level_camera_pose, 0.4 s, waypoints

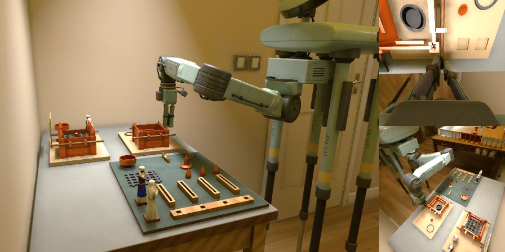R -83 303 1210, 0 100 1, -39 -1 92, 6. Base. Camera 383, 1 25 97, 100 -3 0
R479576552500600501461499592006 B500500500

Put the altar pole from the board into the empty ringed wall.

R477576552499600501462499592000
